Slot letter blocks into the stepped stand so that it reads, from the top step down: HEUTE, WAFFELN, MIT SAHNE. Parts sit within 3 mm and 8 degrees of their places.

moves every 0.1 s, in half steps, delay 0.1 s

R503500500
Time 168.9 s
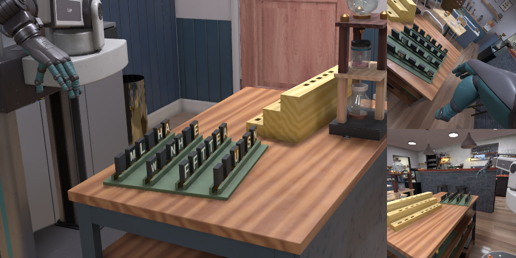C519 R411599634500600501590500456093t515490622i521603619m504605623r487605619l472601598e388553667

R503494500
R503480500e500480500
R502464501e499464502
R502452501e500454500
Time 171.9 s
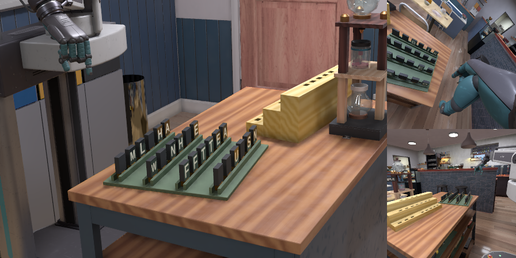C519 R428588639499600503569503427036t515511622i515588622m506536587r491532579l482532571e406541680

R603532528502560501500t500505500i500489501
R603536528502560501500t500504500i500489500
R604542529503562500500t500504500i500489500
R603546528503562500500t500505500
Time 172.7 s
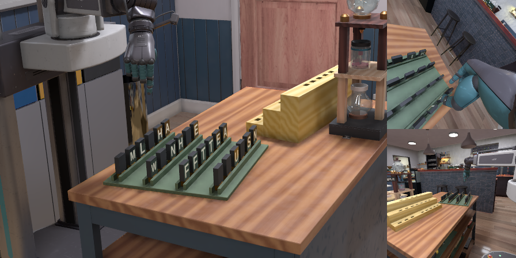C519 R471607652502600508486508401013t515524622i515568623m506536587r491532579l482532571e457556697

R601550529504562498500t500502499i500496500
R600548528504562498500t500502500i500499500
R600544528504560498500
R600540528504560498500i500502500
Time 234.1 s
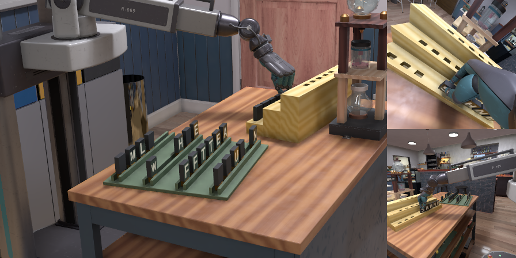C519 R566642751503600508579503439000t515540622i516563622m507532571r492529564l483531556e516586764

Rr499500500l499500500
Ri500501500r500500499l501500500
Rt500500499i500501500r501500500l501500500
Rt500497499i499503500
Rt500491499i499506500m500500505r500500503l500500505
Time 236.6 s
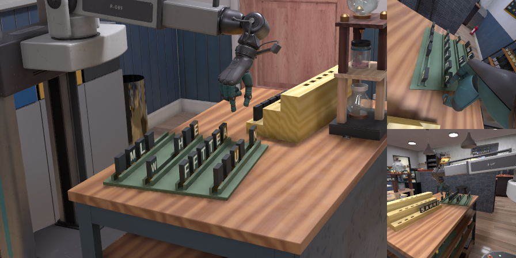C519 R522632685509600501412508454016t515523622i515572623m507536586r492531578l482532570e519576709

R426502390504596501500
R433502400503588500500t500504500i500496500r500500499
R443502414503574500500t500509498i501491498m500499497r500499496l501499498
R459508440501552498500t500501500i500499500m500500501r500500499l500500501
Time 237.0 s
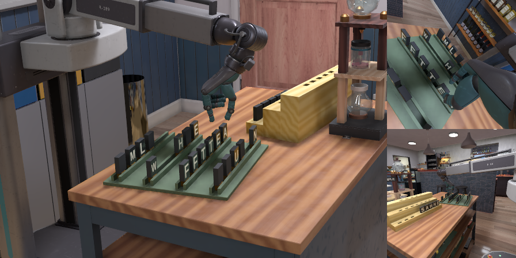C519 R507632663509600497402510519009t515528621i515567623m507536586r492531578l482532570e511576676

R476516464500532500500i500502500
R490520483500514500500
R497516493t500498501
R500508500500500500500
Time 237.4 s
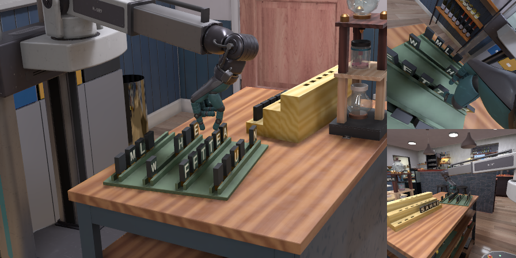C519 R503636656509599496409510539008t515528621i515567623m507536587r492531578l482532570e508579669

hold
hold
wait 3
R502500501
hold
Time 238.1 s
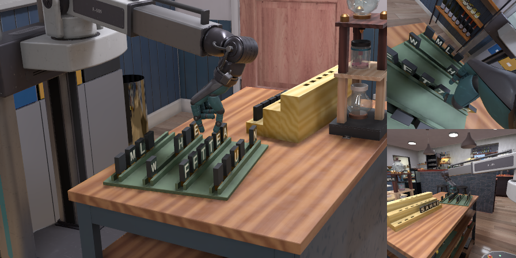C519 R503636656509600496409510539009t515528622i515567623m507536587r492531578l482532570e508580669

hold
R500502500
R500508500500498500500
R503516500500496500500t500502500i500501500
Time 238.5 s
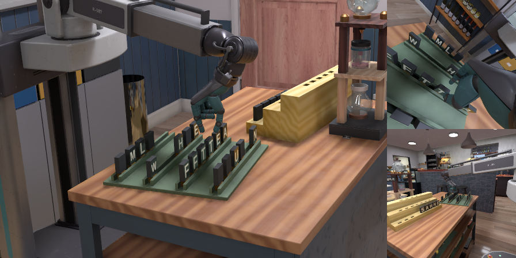C519 R503637656509599496408510539009t515528622i515567623m507536587r492531578l482532570e508580669

R503528500500496500500t500506500i500498500
R501536498
R501532498t500505500i500497500
R500520500t500505500i501496500
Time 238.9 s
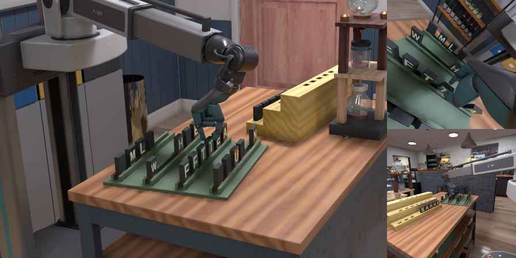C519 R503643656509599496408510537002t515533622i515565623m507536587r492531578l482532570e508586669

R500510500i501495499
Rt500504500i501495499
Rt500504500i500501500
Rt501505498i500499500m500500499l501500500
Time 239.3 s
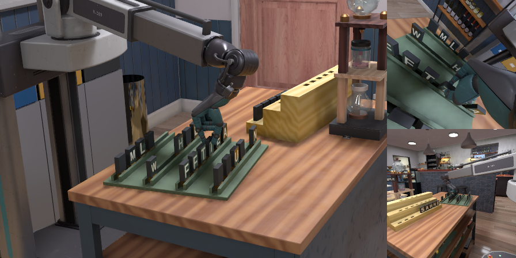C519 R503644656509599496408510537000t515537623i516562622m507536587r492531578l482532570e508587669

Rt501509496i501492499m500499496r500499496l501499497
Rt501512494i502485496m500498496l502499496
Rm500498496r500499496
Rt501514495i502485496m500498496r500499496l502500496
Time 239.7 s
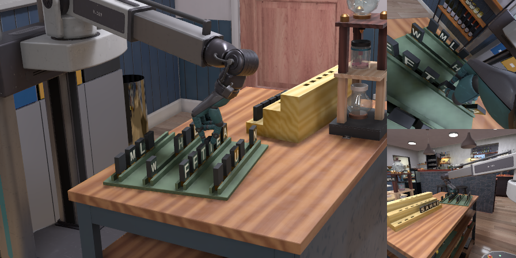C519 R503644656509599496408510537000t515538621i516561622m507535583r492530575l483531567e508587669

Rm500498496r500499496l501499496
Rm500499496r500499496l501499496
Rm500499496r500499496l501499496
Rt501515494m500499496r500499496l501500497
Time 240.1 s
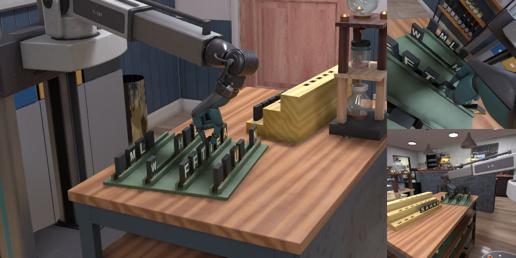C519 R503644656509599496408510537000t515538622i516561622m507533579r492529571l484530561e508587669

Rm500499496r500499496l501500497
R500492500m500499496r500499496
R500480500m500499496r500500496l500501498
R502452501500498500500m500499496
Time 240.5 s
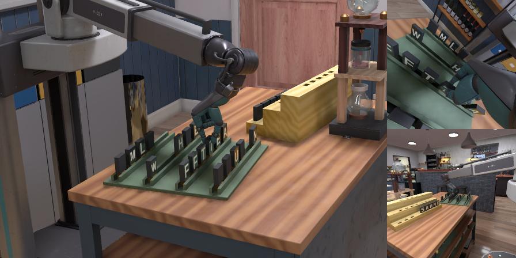C519 R503642656509599496408510537000t515538622i516561622m507532574r492528567l484530558e508585669

R505428506500494500500
R517414521500484500500t502515494m500500497r500500497
R527416541500470500500
R546438566499450502500
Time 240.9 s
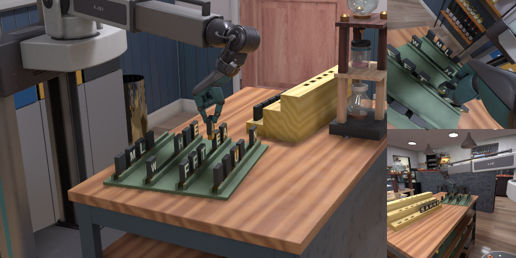C519 R506626661510599497404510525000t515538622i516561622m507532571r492528565l483531557e511571676

R563464588500434503500
R576486604500424503500
R580496609500418503500
R581500610498416503500
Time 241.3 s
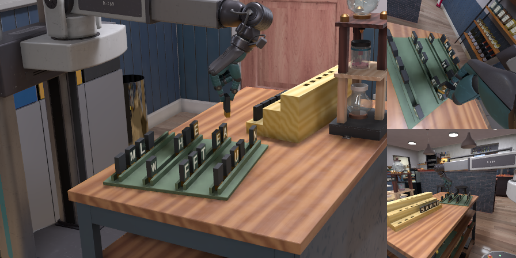C519 R521621682508600502404508472000t515538622i516561622m507532570r492528564l483531557e521567706

R582500613499414502500
R582502613500414500500
R582502613500414500500
R580500612499416502500
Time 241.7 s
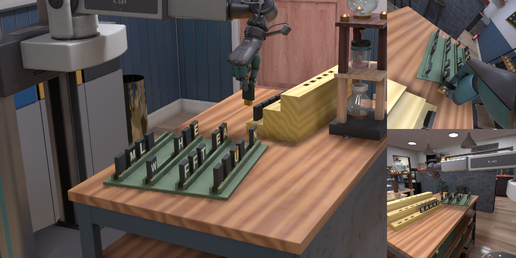C519 R538621707504600505440506420000t515538622i516561622m507532570r492528564l483531557e526567737

R582500613498414499500
R582500613498414499500
R582500613498414499500
R582500613500414497500
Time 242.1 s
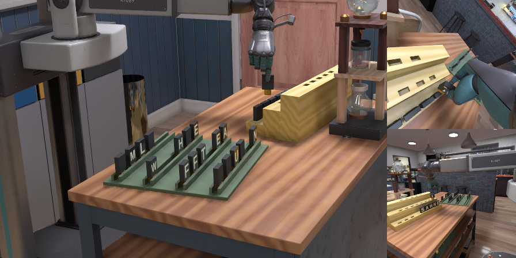C519 R555621732499600504499504400000t515538622i516561622m507532570r492528564l483531557e527568762

R581500610501416498500
R580500612501416498500
R578500605501418496500
R567500593501428496500
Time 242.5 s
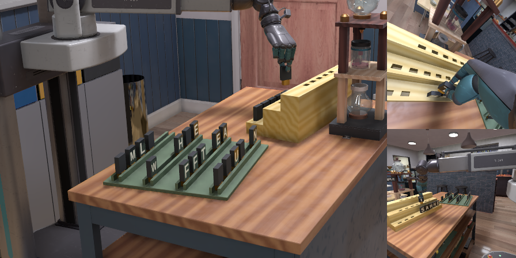C519 R572621756497600502557503418000t515538622i516561622m507532570r492528564l483531557e529568777

R554502572502442497500
R535516544502464497500
R521534522502480497500
R510556507503492500500
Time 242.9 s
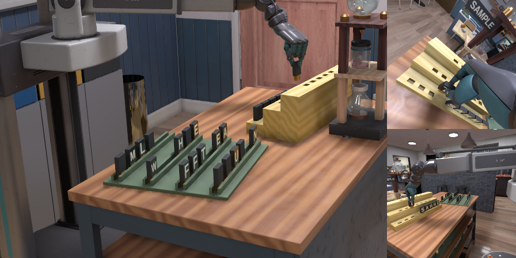C519 R580625767498600501579502439000t515538622i516561622m507532570r492528564l483531557e531571781

R503566500
R500554497
R500532497
R500514497
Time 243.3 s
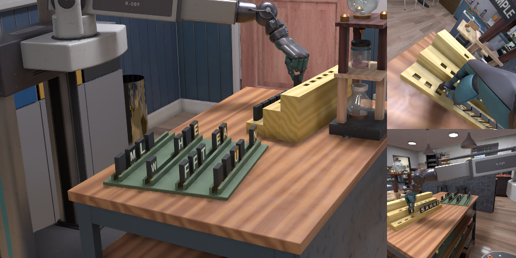C519 R580636768498600501580503440000t515538622i516561622m507532570r492528564l483531557e532580781

hold
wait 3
R501500496
hold
hold
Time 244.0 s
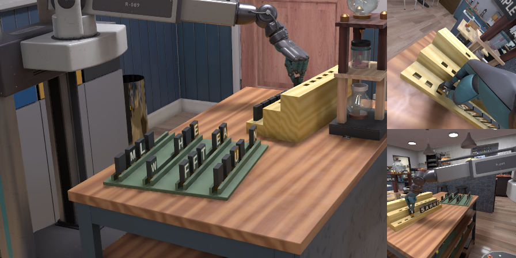C519 R580636768498600502580503440000t515538622i516561622m507532570r492528564l483531557e532581781

R500498497
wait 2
R500500500
R498500503
R498502503
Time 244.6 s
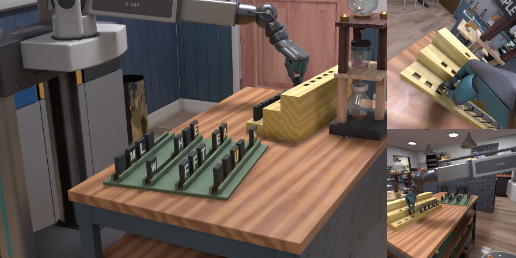C519 R580636768498600502580503440000t515538622i516561622m507532570r492528564l483531557e532581781

R498506499
R500510497
R500512497
R501512498
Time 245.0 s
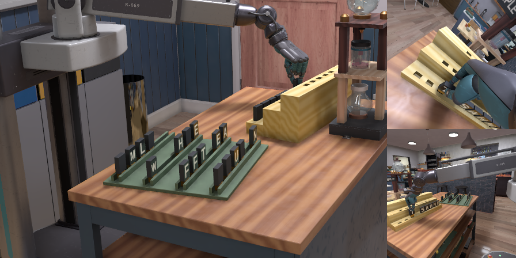C519 R580638768498600502580503440000t515538622i516561622m507532570r492528564l483531557e531582781

R501512498t503515494
R501512498
R500510497
R500510497
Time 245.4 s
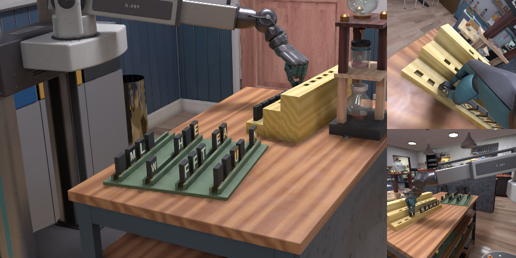C519 R580640768498600502580503440000t515538622i516561622m507532570r492528564l483531557e532584781

R501510498
R501512498
hold
R500500497
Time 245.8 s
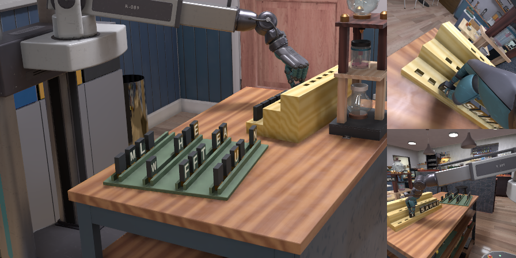C519 R580642768498600502580503440000t515538622i516561622m507532570r492528564l483531557e532586781

hold
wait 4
Rt502514494i502487496
Rt501507498i501494499r500500499
Rt500499500i500499500r500500501
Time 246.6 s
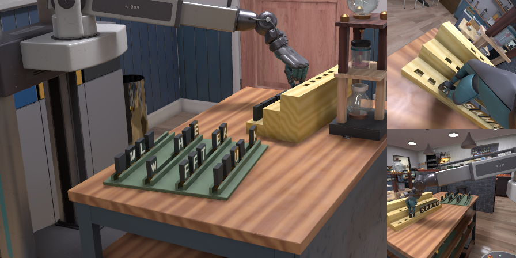C519 R580642768498600502580503440000t515538622i516561622m507532570r492528564l483531557e532586781

Ri500501500r499500500
Rt500499500r500500499
Ri500501500r500500499
Rt501499500i500501500
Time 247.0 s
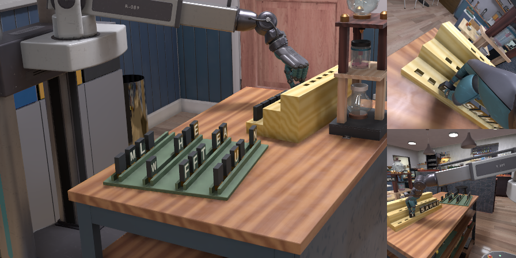C519 R580642768498600502580503440000t515536622i516563622m507532570r492528565l483531557e532586781

Rt500494500i499505501m500500502r500500501l500500501
Rt500492500i499506501m500502506r499501505l500500506
Rt500494500i500503500m500501506r499501505l500500505
Ri500499500m500503511l499501509
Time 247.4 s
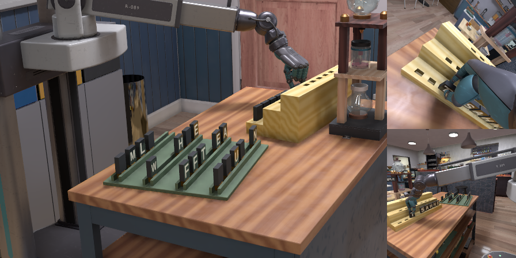C519 R580642768498600502580503440005t515530622i515568623m507533574r492529568l483531560e532586781

Rr499502505l500501505
Ri500499500m500503505r500502505
R501494498m499502505r500501503l500501502
R502486497r500501503l500501502
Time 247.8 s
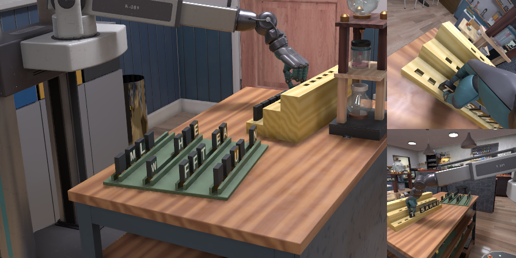C519 R580642768498600502580503440007t515529622i515566623m507536583r492531575l482532566e532586781

R500464493t500496500i500504500r500500503l500501505
R498436489t500494500i500506500m500500501
R488422475500498500500
R477424452
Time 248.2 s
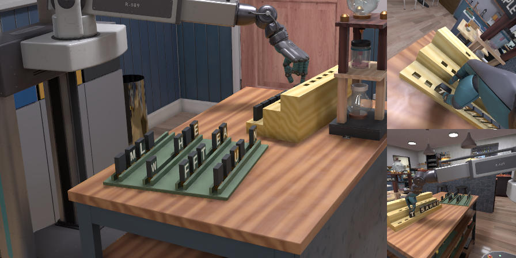C519 R580632767498600502580503440014t515525622i515570623m506537587r492531578l482532570e530576779

R465444424500496500500
R455470403500496500500
R449488388502494501500
R443498379502494501500
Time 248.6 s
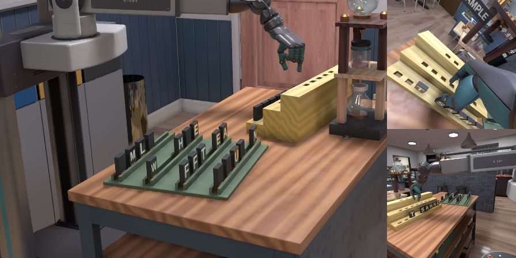C519 R572622750498600502582503442016t515523622i515572623m506537587r492531578l482532570e522569762

R442500377500494500500
R444500378499494502500
R444500378499496502500
R442502377500496500500
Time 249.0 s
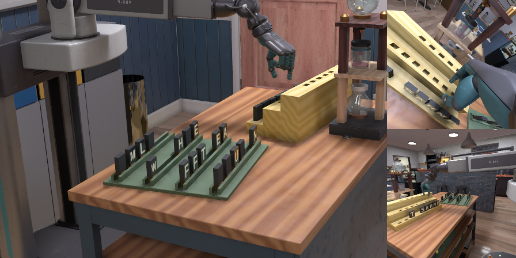C519 R559622724497600502584504447016t515523622i515572623m506537587r492531578l482532570e510569740

R443502379500494500500
R444500378499494502500
R444500378499494502500
R444500378499494502500
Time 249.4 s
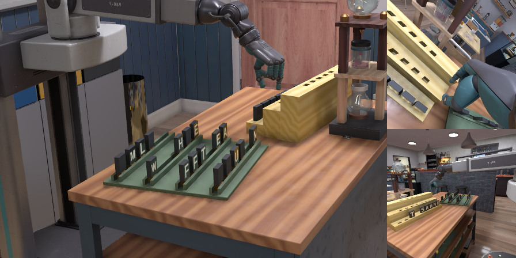C519 R547622698497600503587504450016t515523622i515572623m506537587r492531578l482532570e501569717

R442500377499496502500
R444500381499496502500
R443500379499494502500
R442500377500494500500
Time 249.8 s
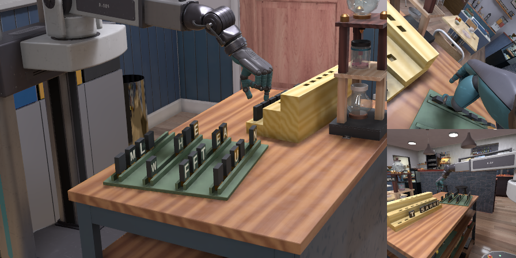C519 R535622672496600502589505454016t515523622i515572623m506537587r492531578l482532570e491569694

R444500378500494500500
R445500379499494502500t500501500i500499500
R444500381499496502500t500504500i500496500
R446500385499496502500t500506499i500491499m500500499r500500499
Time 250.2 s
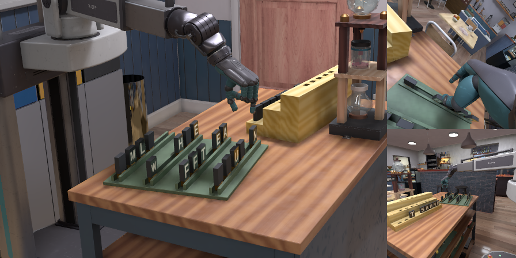C519 R523622646496600503591505458015t515524622i515571623m506536587r492531578l482532570e482569670

R451510395499496502500t500502500i500497500m501500500
R459524413499496502500t500502500i500498500m500499500
R472542442t499500500i500502500m500500501
R485562465500498500500
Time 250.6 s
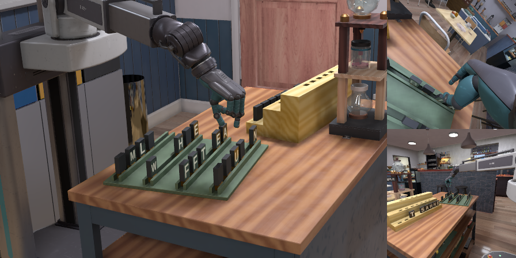C519 R513626625495600503592505461009t515527622i515566623m506536587r492531578l482532570e476573652

R494558484
R499540494
R500520500
hold
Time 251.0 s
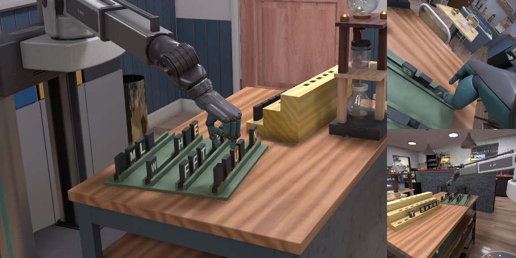C519 R512636622495600503592505461009t515528622i515567623m506536587r492531578l482532570e475581650

hold
hold
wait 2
R503500502
hold
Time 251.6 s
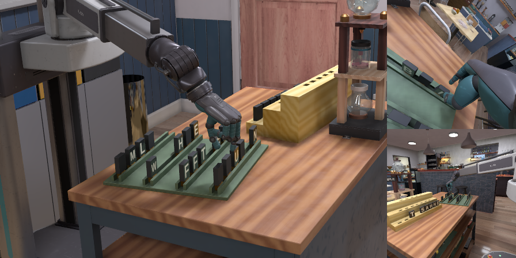C519 R512636622495600503592505461009t515528622i515567623m506536587r492531578l482532570e475581650

hold
hold
R500508500
R497516500t500501501i500497500
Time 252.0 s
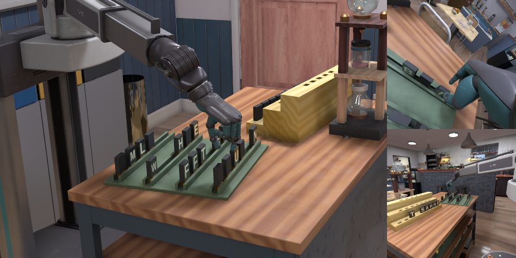C519 R512637622495600503592505461009t515528622i515567623m506536587r492531578l482532570e475581650

R498528499t500504500i500494499
R500534500t501505500i501495499
R501530498t500505500
R500520500t500505500i500501500
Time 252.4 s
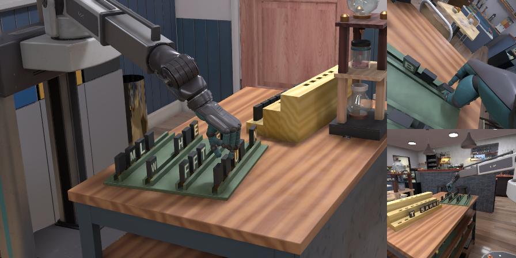C519 R511643622495600503592505461002t515532622i516562622m506536587r492531578l482532570e475587650

R500510500t500504500i499503501
Rt500504500
Rt500504500i500501500
Rt500504500i500497500
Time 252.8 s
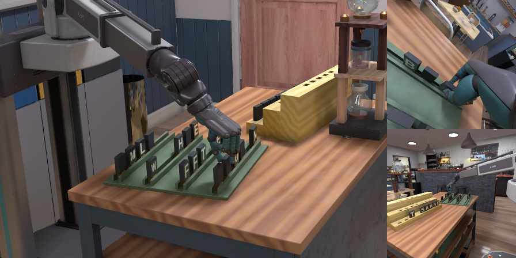C519 R511645622495600503592505461000t515537622i515565623m506536587r492531578l482532570e475588650

Rt500504500i500498500
Rt500501500i500504501
Rt500506498i500498500m500499498l500500499
Rt501511495i501491498m500498496r500499496l501499497
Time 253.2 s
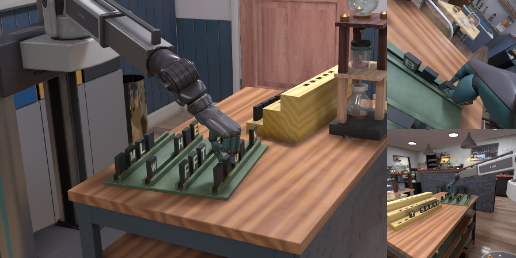C519 R511644622495600503592505461000t515539622i515566623m506537587r492531578l482532570e475588650

Rt502516493i502484496m500498496l501499496
Rm500498496r500499496l502499496
Rm500498496r500499496l502500496
Ri502487497m500498496r500499496l501500496
